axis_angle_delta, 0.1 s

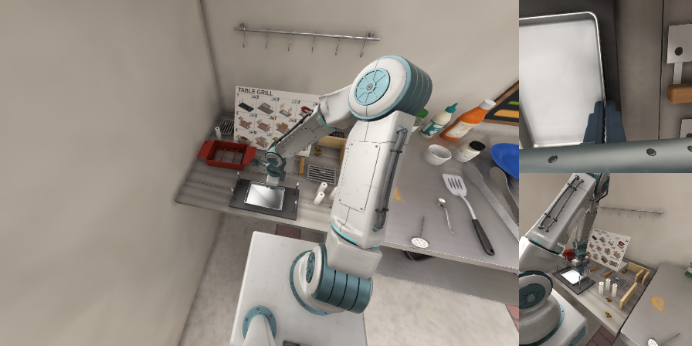R 402 180 32, 0 1 -100, 100 -4 0, 2. Base. Camera -6 164 716, 56 11 -82, 19 -98 0

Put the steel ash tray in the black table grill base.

position: 0.0 0.0 0.0; gripper: 1.4
